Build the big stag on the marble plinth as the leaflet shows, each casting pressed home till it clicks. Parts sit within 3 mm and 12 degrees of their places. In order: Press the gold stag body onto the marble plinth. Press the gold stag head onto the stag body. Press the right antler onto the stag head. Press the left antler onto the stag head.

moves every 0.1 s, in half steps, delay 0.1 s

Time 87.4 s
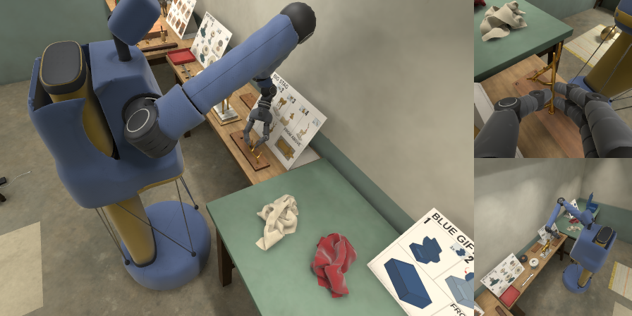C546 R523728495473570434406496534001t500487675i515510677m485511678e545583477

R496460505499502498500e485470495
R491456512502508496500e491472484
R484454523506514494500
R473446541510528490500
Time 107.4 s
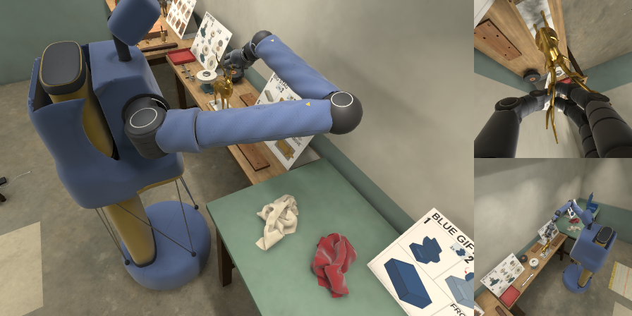C546 R497667569466563570407466485001t500488676i515512677m485511678e572618410

R495516499
R495518499
R495518499t500529483i500477489
hold
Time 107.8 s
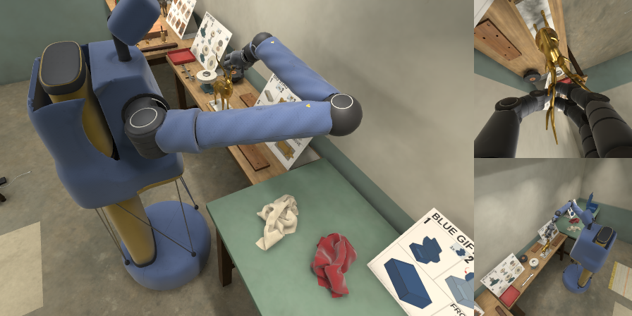C546 R497668568466562571407466485001t500488675i515512677m485511678e572619410

hold
R495514499
R495506499
R496498500e497492499
hold
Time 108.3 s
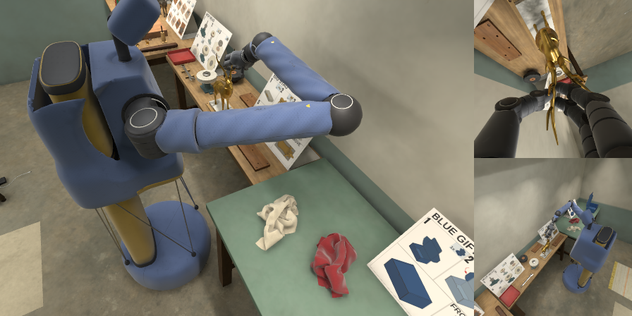C546 R497668568466562571407466485001t500488675i515513677m485511678e572619410

R496498500
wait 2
Rt500515493i500488495m500487494
Rt500501500i500499500m500499500
Rt500499500i500501500m500501500
Rt500498500i500503500m500502500
Rt500497499i500504499m500503499
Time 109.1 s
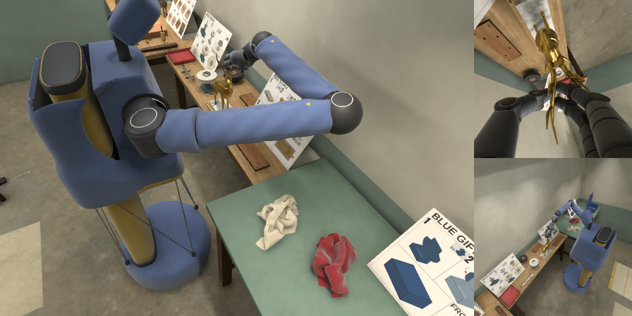C546 R497668568466563570407466485005t500486676i515514678m485512679e572617410

R497500502t500493500i500507500m500509500
Rt500492500i500505500
Rt500495501i500503501m500506500
hold
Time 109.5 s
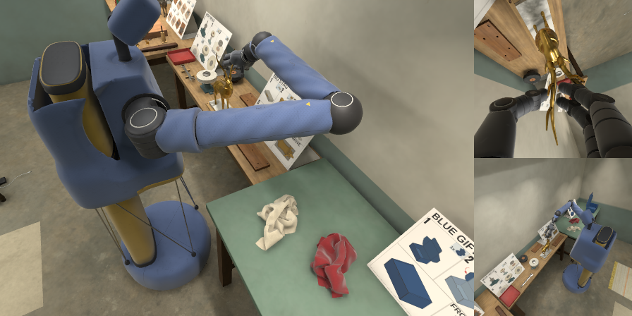C546 R497668568466563570407466485018t500479676i515520678m485519679e572617410

Rm500500499
R500494496
R505486488
R511474475
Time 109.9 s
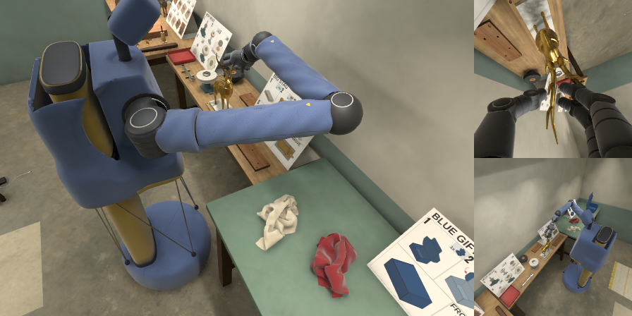C546 R497667568466563570407466485021t500477676i515521678m485521678e572617409

R516462460
R520450451t500491500i500509500m500509500
R521444453t500486500i500515500m500515500e484476433
R520436458e483472438
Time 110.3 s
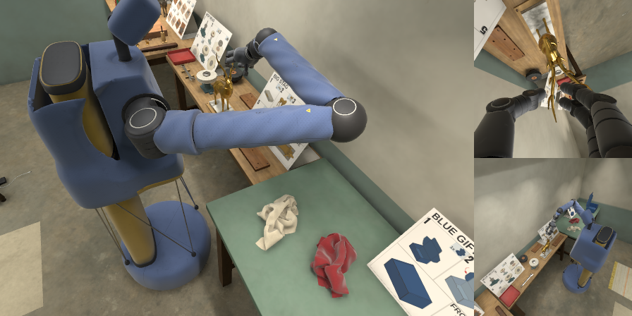C546 R501659559466562571407466485030t500473677i515525678m485525678e570615399

R515430466t500493500e481470448
R511434475e484474461
R505452485e489482474
R503472494
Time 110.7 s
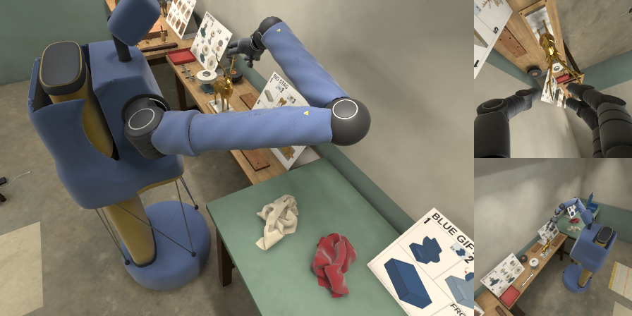C546 R505646552467563570407467485050t500463677i515535678m485536678e567608389

hold
hold
hold
hold
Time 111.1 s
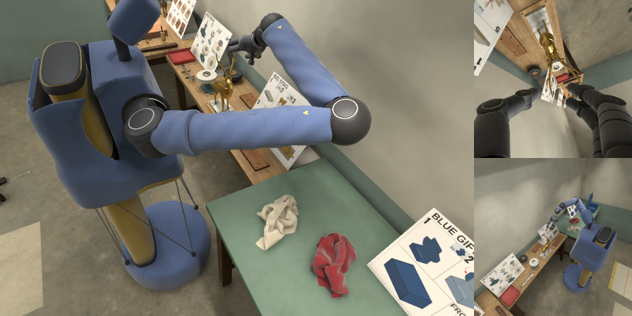C546 R506644551466563570407466485050t500463677i515536678m485536678e566606387

hold
hold
hold
hold
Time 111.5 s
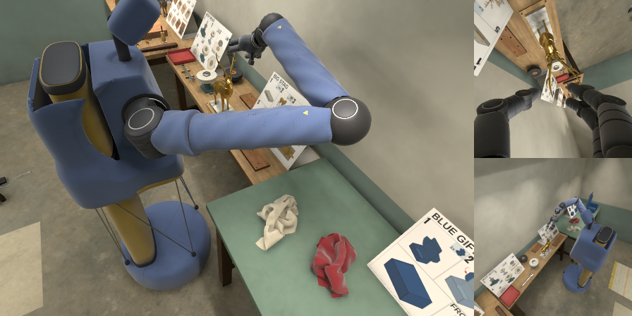C546 R505644551466563570407466485050t500463677i515536678m485536678e566606387

hold
hold
hold
hold
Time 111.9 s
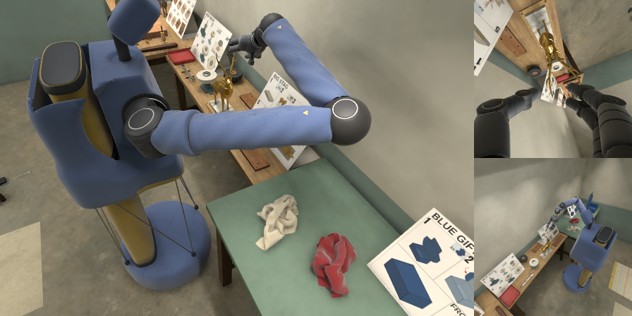C546 R505644551466563570407466485050t500463677i515536678m485536678e566606387

done
